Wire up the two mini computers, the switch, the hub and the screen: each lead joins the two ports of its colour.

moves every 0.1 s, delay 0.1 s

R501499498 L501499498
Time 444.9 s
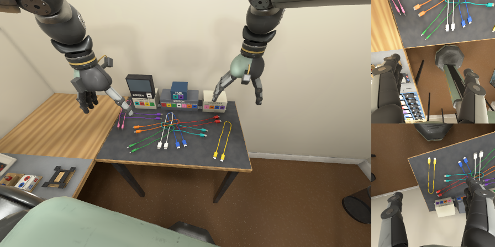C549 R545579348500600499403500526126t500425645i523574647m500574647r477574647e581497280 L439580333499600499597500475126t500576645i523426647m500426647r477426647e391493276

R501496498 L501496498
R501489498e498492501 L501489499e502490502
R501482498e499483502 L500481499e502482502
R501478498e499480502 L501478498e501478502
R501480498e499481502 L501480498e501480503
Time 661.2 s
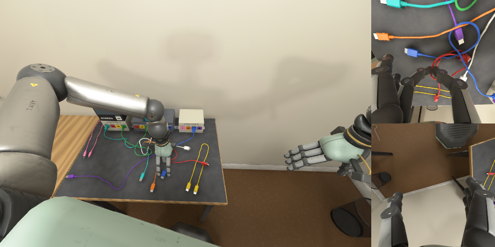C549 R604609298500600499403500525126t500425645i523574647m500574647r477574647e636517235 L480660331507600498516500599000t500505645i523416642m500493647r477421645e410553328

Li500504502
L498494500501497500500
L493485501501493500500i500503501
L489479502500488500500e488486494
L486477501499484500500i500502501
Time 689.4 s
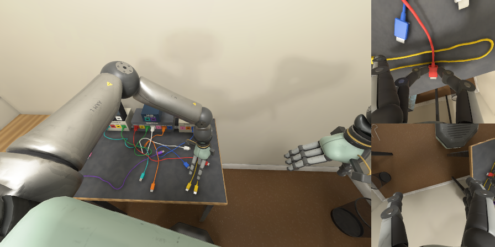C549 R604609298500600499403500525126t500425645i523574647m500574647r477574647e636517235 L525670332511599493556500583015t500517645i523407637m500485646r477405635e455555335

L497467497500498500500t500492497r500507504
L488458490500495500500r500507504
L476459481500491500500i500496498r500507504
L463471473499488500500t500491497m500514495r500507504e459482499
L452486469499487500500t500489496m500516493r500507503e455490497
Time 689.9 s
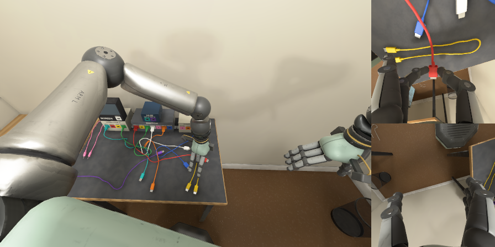C549 R604609298500600499403500525126t500425645i523574647m500574647r477574647e635517234 L520653328512599494549500587015t500517645i523415643m500485646r477415642e446544335

L444493474499487500500t500491497m500514495r500505503e447496494
L442496482499486500500i500501500e445499489
L439497488499485500500t500492497m500512495r500502501e439500483
L440498491499485500500i500502501m500514495r500501500e439502478
L439498492500484501500i500504502m500512495e433509471
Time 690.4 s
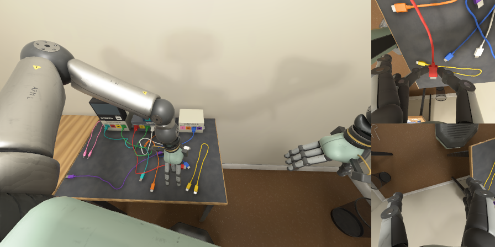C549 R604609298500600499403500525126t500425645i523574647m500574647r477574647e636517234 L491648317513599497524500597015t500517645i523413641m500485646r477422645e417541329

L439499493500484501500i500505503e432518462
L439499495499483500500m500514495e433517452
L440499497499483500500i500503502m500512495e438519444
L440500498500483501500
L439500498500482501500t500491497i500500499m500515494
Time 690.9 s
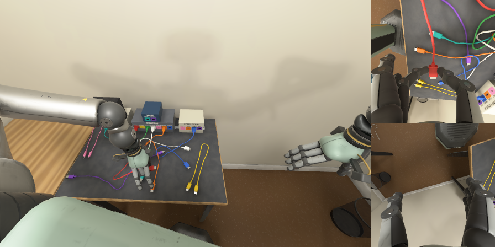C549 R604609298500600499403500525126t500425645i523574647m500574647r477574647e636517235 L458648315514599500493501600015t500517645i523418644m500485646r477423645e380550305

L439500499500481500500t500489495i500499499m500518492
L440500498500481500500t500491497i500500499m500515494
L439502496500481501500t500492497i500503501m500513495r500501500
L440503494499481501500t500491497m500515494e488508440
L440503493499481501500t500489496i500503501m500518493r500499500e493498446
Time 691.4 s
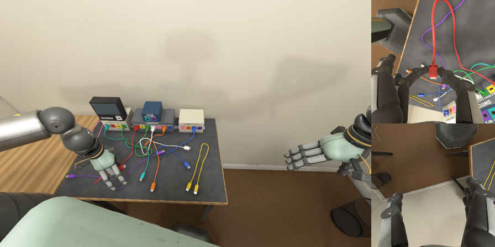C549 R605609298500600499403500525126t500425645i523574647m500574647r477574647e636517235 L424648314512599505459501591015t500517645i523419644m500485646r477423645e360560265

L439503494500481501500t500490497i500502501m500516494r500499500e497491453
L439504494500481501500t500492497i500502501m500513495
L439504493500481501500t500493497m500512495r500501500e501489466
L440503493500482501500
L442503497500482501500
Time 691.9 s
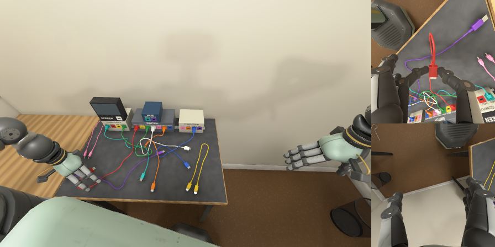C549 R605609299500600499403500525126t500425645i523574647m500574647r477574647e636517235 L391651311510599508429502570015t500517645i523423645m500485646r477423645e359557240

L461504516500483500500t500491497i500499500m500513495r500499500
L480504536500483500500t500492497m500512495
L502503550500484501500t500490497m500515494
L515503556500485501500t500492497m500512495
L521503557500485501500t500490497m500515494
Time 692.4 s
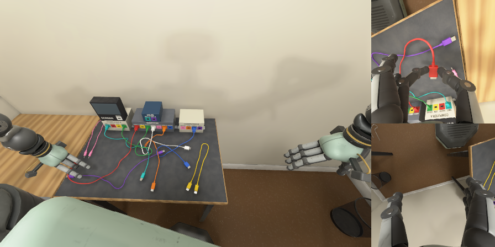C549 R605609299500600499403500525126t500425645i523574647m500574647r477574647e637516236 L373653324507599510410502543015t500518645i523422645m500485646r477422645e359556249

L521502555500486501500t500492497i500501500m500512495r500501500
L520504555500487500500
L519506555501487500500
L519508556501488501500e524502558
L518510553500490501500t500491497i500499500m500514495r500499500e529501556
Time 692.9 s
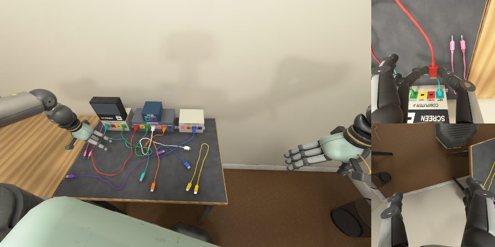C549 R605609298500600499403500525126t500425645i523574647m500574647r477574647e636516235 L384656356504599511402502518015t500518645i523423645m500485646r477423645e365557281

L513513545501493501500t500489496m500516493e528502547
L508515533501496501500t500487495m500519491e524507534
L503508520t500486494m500522490e516507521
L501501510t500487495i500501500m500519492r500501500e510502512
L500499504501500500500
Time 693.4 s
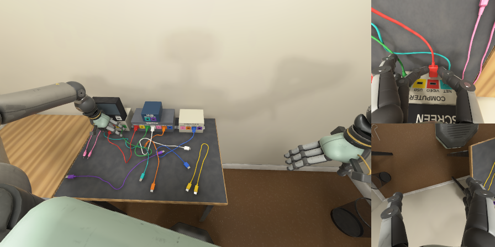C549 R604609298500600499403500525126t500425645i523574647m500574647r477574647e636516234 L390663377502599511400502506015t500517645i523422645m500485646r477422645e377559302

Lr500501500
hold
hold
L499489487500496500500
L499479474500490500500
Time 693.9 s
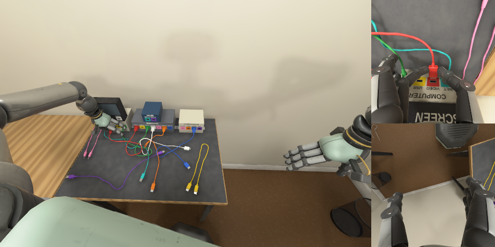C549 R604609298500600499403500525126t500425645i523574647m500574647r477574647e636517235 L391664379503599511400502506015t500517644i523423645m500485646r477422645e379560304

L500475465500476500500t500490496m500515494
L500477461499463500500t500492497m500512495
L499484460499457500500t500490496m500515494
L499493461499455499500t500488496m500518493
L499502463499456499500t500486495m500521491
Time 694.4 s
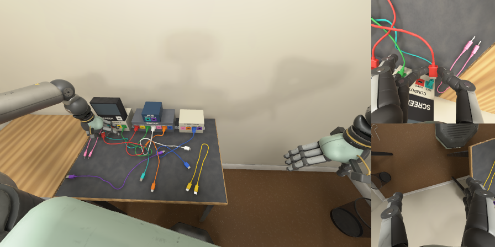C549 R605609298500600499403500525126t500425645i523574647m500574647r477574647e637517235 L389653361496599511410501457015t500517644i523423645m500485646r477422645e368557289

L498510465498456499500t500484493m500523489
L498522468499455499500t500483492m500526487
L499532474499459500500t500482492m500527486
L499536483499471500500
L499533492500484499500
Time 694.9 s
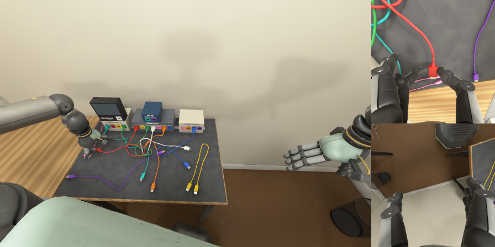C549 R605609298500600499403500525126t500425645i523574647m500574647r477574647e637517235 L388662344490599503471500404014t500516644i523423645m500485646r477422645e365559282

L500523497
L500512498500499500500
L500504499t500485494m500524489
Lt500491497m500516494r500501501
Lt500492497m500514494
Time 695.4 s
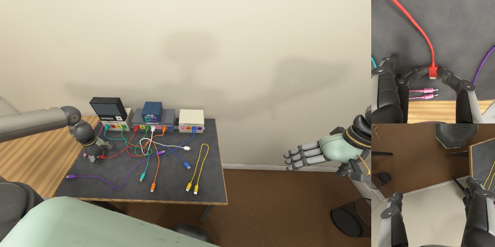C549 R605609298500600499403500525126t500425645i523574647m500574647r477574647e636517235 L388673342491600501485500401014t500516644i523423645m500485646r477422645e367561285

Lt500493498m500513495
Lt500494498m500511496
L500499499t500498500m500504499
Lt500501500m500501500r500499500
L500498499m500499500
Lt500501500
L501497499t500501500
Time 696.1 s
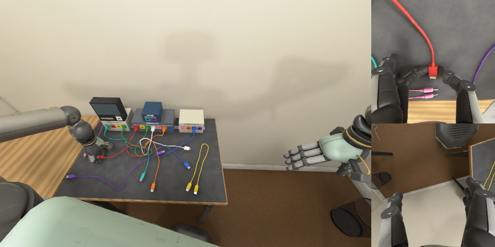C549 R605609298500600499403500525126t500425645i523574647m500574647r477574647e636517235 L388673342491600501485500401019t500518645i523423645m500482647r477422646e367561285

L501496499t500503499m500498499
L500491499t500507500i500492496m500494500r500492496
L500486499i500484491r500488493
L502485499500504502500i500483491r500487492
L504487499501508503500t500502500i500484489r500485489
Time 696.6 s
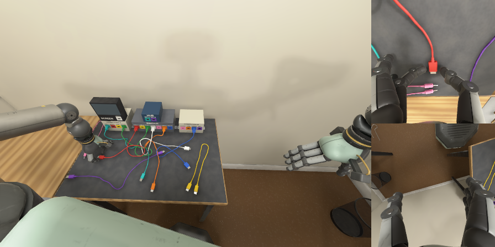C549 R605609298500600499403500525126t500425645i523574647m500574647r477574647e636517235 L388669342490600502484500401029t500524645i523413640m500477647r477414641e366560284

L502491499501507502500i500489492r500488491
Li500493494r500490492
hold
Li500499499
Lr500498499
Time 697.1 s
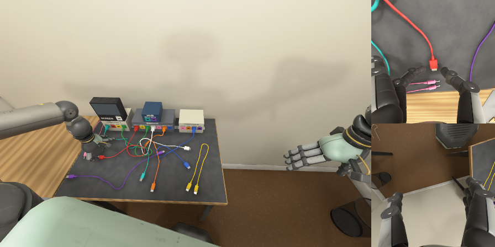C549 R605609298500600499403500525126t500425645i523574647m500574647r477574647e636517235 L389666342488599503476500403031t500525645i523401632m500476647r477399630e366559283

hold
L501499498i500496497
hold
Li500498498
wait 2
L501506499500496501500m500501500
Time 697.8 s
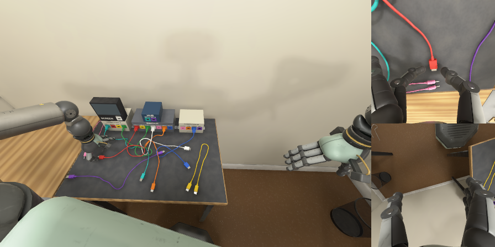C549 R605609298500600499403500525126t500425645i523574647m500574647r477574647e636517235 L389666341488599503476500403031t500525645i523397629m500476647r477397629e366559283

L502512499500493502500t500496499i500502501m500508498r500501501
L501510499500495501500t500499500i500501500m500501500r500500499
L501502500501498500500t500497500m500505499r500501500
Lt500500501i500498499m500498501r500499499
Li500500501r500496496
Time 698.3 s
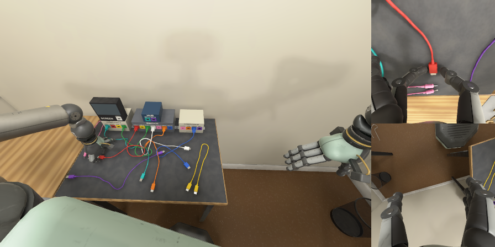C549 R605609298500600499403500525126t500425645i523574647m500574647r477574647e636517235 L389670341486599502483500401026t500523644i523399630m500480646r477400631e367561285

Li500499500r500496496
hold
Lr500496497
hold
L500501499500501500500r500497497
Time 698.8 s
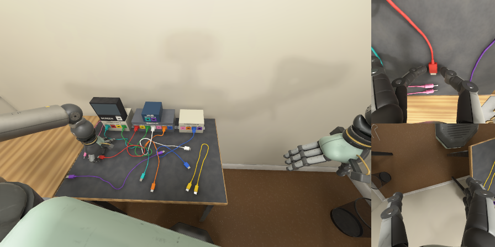C549 R605609298500600499403500525126t500425645i523574647m500574647r477574647e636517235 L389670341486599503483500401027t500523645i523398629m500479647r477399630e367560285

L501504500
L501506500500501500500
L500507500
L500506499
hold
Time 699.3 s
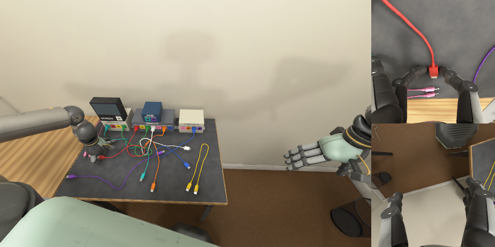C549 R605609298500600499403500525126t500425645i523574647m500574647r477574647e636517235 L389673342487599503482500402027t500523645i523398629m500479647r477397629e367561286

hold
hold
L501504499t500496500m500504500
L501506499t500495500m500505500
L502507499m500505500
Lt500495500m500505500
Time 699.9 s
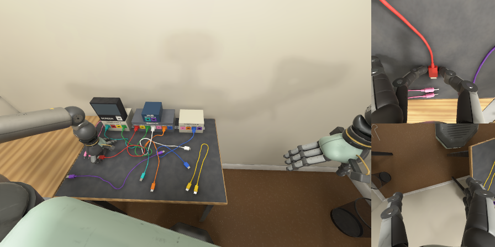C549 R604609299500600499403500525126t500425645i523574647m500574647r477574647e636517236 L389673342486599502482500402023t500522645i523398629m500481647r477397629e367562287

L503507500m500505500
Lt500495500m500505500
L503505500m500505500
L503500499501501500500t500497499m500505498r500501501
L502487499501503500500t500490497i500502502m500515494r500505504
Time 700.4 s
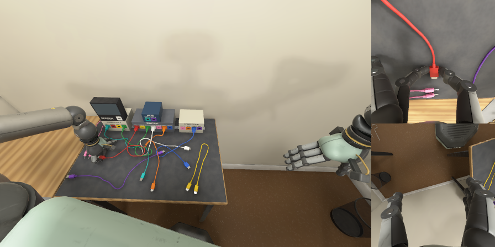C549 R605609299500600499403500525126t500425645i523574647m500574647r477574647e636517236 L390673342486599502482499402017t500520645i523398629m500485647r477397629e368562288

L501470500501507500500t500484493i500505505m500524488r500506505
L501456501501521500500i500508507r500506505
L501453503500536500500t500487495i500507506m500520491r500506505
L500466516500543500500t500486494i500506505m500522489r500506505
L500483531500545500500t500484493i500506504m500525487r500507505
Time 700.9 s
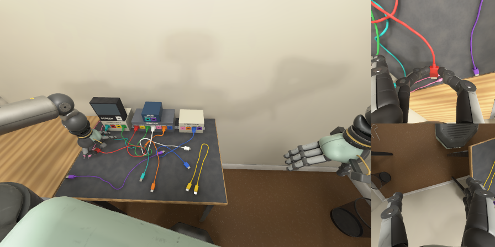C549 R604609298500600499403500525126t500425645i523574647m500574647r477574647e636517235 L390655344488599508444500417015t500519644i523405636m500487646r477405635e364558280

L500495539500544501500t500483492i500505503m500526486r500507504
L501501542501544501500t500483493i500503502r500507504
L500509542501544501500i500505503r500507504
L500516541501543501500i500506503r500507504e516505530
L500522534501531501500i500504502r500507504e518506530
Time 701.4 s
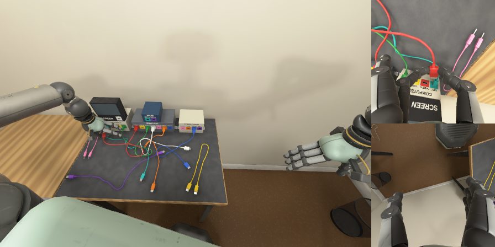C549 R605609298500600499403500525126t500425645i523574647m500574647r477574647e636517235 L391656366498599514401500486014t500518644i523413641m500487646r477415642e368559288

L500521527501515501500i500504502e518506526
L500514518501506500500i500504502r500504501e514505521
L501504511501502500500e508505510
L500499504t500485494i500504502m500524488r500502501e504503505
Lt500490497i500503501m500516494r500501501
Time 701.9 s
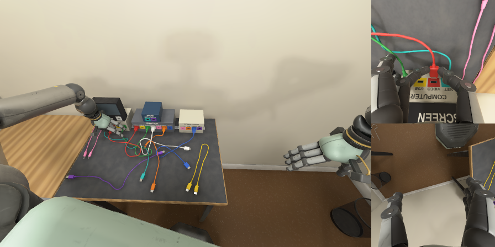C549 R604609298500600499403500525126t500425645i523574647m500574647r477574647e636517234 L391664378502599515400500508014t500518644i523419644m500487646r477422645e376562300

Lt500493498i500503501m500513495
hold
Lt500491497
Lt500491497
L501499502501499499500
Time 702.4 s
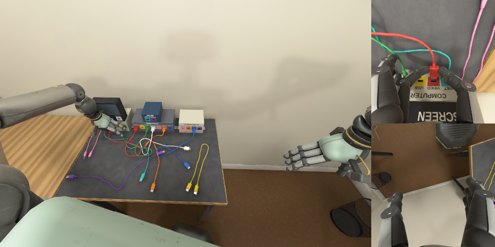C549 R605609298500600499403500525126t500425645i523574647m500574647r477574647e636517235 L391664378502599515400500508015t500519645i523422645m500486646r477423646e376562300

L501499506501499498500
L501499507
L501499505500500499500
L501499504
L500499503
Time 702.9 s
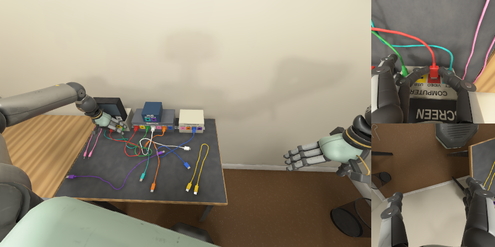C549 R605609298500600499403500525126t500425645i523574647m500574647r477574647e636517235 L391664381504599516400503507015t500519645i523422645m500486646r477423646e377563302

Lt500489496m500516493r500499499
Lt500488495m500519491
Lt500486495m500522490
Lt500484494m500524488
L501499501t500480491m500530483
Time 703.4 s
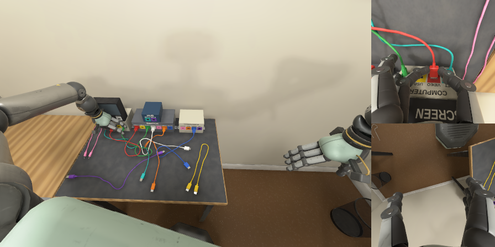C549 R605609298500600499403500525126t500425645i523574647m500574647r477574647e636517235 L391664382504599516400503507014t500518644i523422645m500486646r477422645e378563303

L501499503501499500500t500478490m500533481
L502499505502498500500
L502499506
hold
L501499503
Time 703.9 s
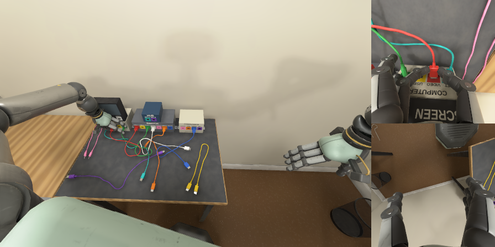C549 R605609298500600499403500525126t500425645i523574647m500574647r477574647e636517236 L391664382503599516400503506014t500518644i523422645m500487646r477422645e378563304

L501499501
hold
hold
L501498501
hold
L501499502t500475488m500537477
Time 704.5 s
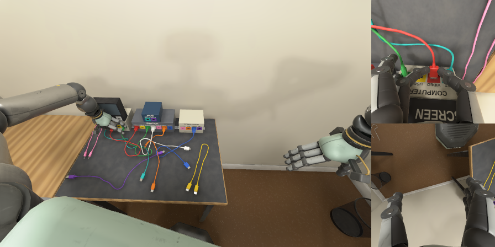C549 R605609298500600499403500525126t500425645i523574647m500574647r477574647e636517235 L391664382504599517400503506014t500518644i523422645m500487646r477422645e378563302

L501498506499500499500t500472485m500541472
L502497510497501499500m500542471
L503497512t500472485
L503498511501500499500
L502498506
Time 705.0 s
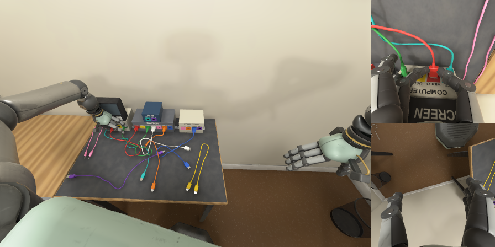C549 R605609299500600499403500525126t500425645i523574647m500574647r477574647e636517236 L391664383504599512400504507013t500517644i523422645m500487646r477422645e381563307

L501498501
L501499500
hold
hold
L502497507500499499500t500470483m500544468
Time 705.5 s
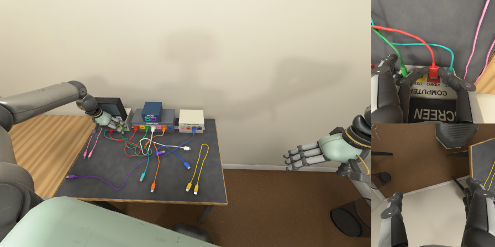C549 R605610298500600499403500525126t500425645i523574647m500574647r477574647e636517235 L391664382505599514400504506013t500517644i523422645m500487646r477422645e379563304

L503497512500500498500t500468482m500546465
L504497514501500498500
L504498515m500547465
L503498510
L502498504
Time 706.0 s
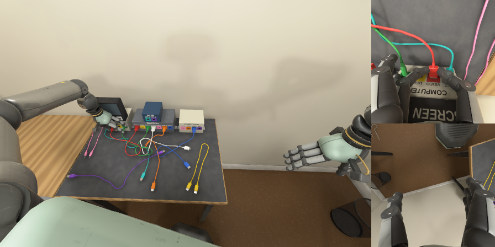C549 R605609299500600500403500525126t500425645i523574647m500574647r477574647e636517237 L391664384506599511400506507013t500517644i523422645m500486646r477422645e382564309

L502498503
hold
hold
L504497509t500467480m500548462
L504497514t500466479m500549460
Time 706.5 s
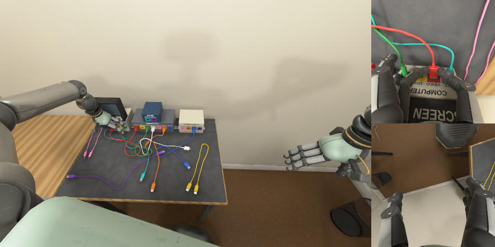C549 R605609299500600499403500525126t500425645i523574647m500574647r477574647e637517236 L391664383507599512400506507013t500517644i523422645m500486646r477422645e380564306

L505497517502498498500m500550459
L505497518t500466479
L504497512
L503497505503498499500
L503498504
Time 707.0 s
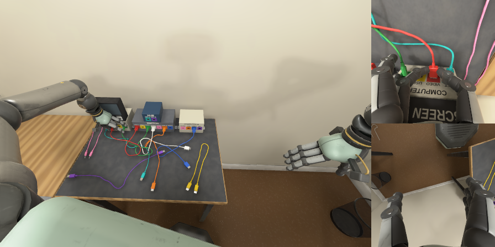C549 R605609299500600499403500525126t500425645i523574647m500574647r477574647e636517237 L391664384507599512400506507013t500516643i523422645m500486646r477422645e382564308

hold
L503497505
hold
L504497507
L504497511501499498500
